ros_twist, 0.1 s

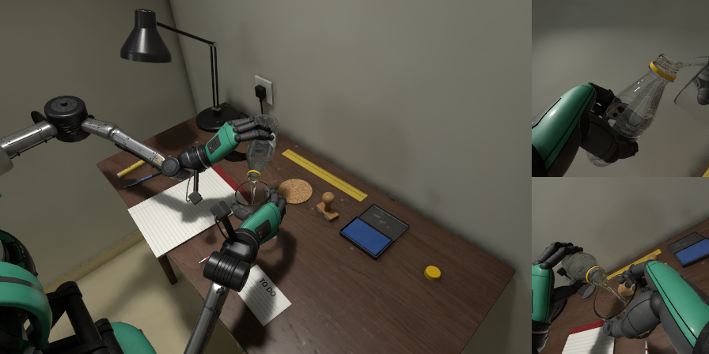R 587 -181 145, 33 89 -32, 94 -35 0, 68, tips 15 8 125, 21 91 126, 4 92 125, -13 92 121, -28 91 108. L 694 -105 201, 89 -33 -32, -20 34 -92, 51, tips 18 -11 125, 21 -76 125, 4 -79 125, -12 -78 121, -28 -88 110. Camera 295 -623 688, 45 59 -67, 75 -66 -8

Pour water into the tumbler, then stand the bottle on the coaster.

right_twist: {linear: {x: 0.000, y: 0.000, z: 0.000}, angular: {x: 0.00, y: 0.00, z: 0.00}}
right_gripper: {position: 0.054}
right_thumb: {thumb_x: 0.000, thumb_y: 0.000, thumb_z: 0.000}
right_index: {index_x: 0.000, index_y: 0.000, index_z: 0.000}
right_middle: {middle_x: 0.000, middle_y: 0.000, middle_z: 0.000}
right_ring: {ring_x: 0.000, ring_y: 0.000, ring_z: 0.000}
right_little: {little_x: 0.000, little_y: 0.000, little_z: 0.000}
left_twist: {linear: {x: 0.000, y: 0.000, z: 0.013}, angular: {x: 0.09, y: -0.09, z: 0.00}}
left_gripper: {position: 0.037}
left_thumb: {thumb_x: 0.000, thumb_y: 0.000, thumb_z: 0.000}
left_index: {index_x: 0.000, index_y: 0.000, index_z: 0.000}
left_middle: {middle_x: 0.000, middle_y: 0.000, middle_z: 0.000}
left_ring: {ring_x: 0.000, ring_y: 0.000, ring_z: 0.000}
left_little: {little_x: 0.000, little_y: 0.000, little_z: 0.000}
